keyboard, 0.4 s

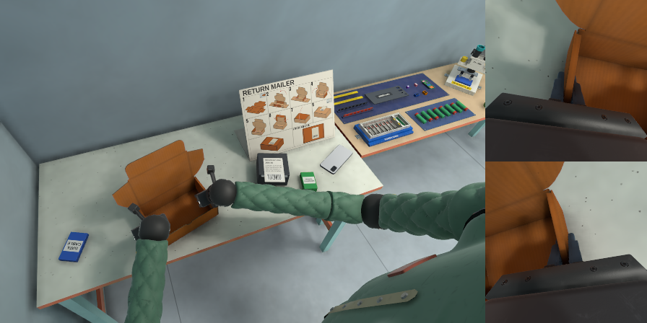R -104 975 606, -35 82 46, 83 5 56, 10. L -292 984 478, -33 83 45, 81 1 58, 9. Base. Camera 1007, 3 78 62, 100 -4 0

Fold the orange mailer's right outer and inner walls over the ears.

R> a1 f14 s1 i2 l3 x3 L> r1 x9
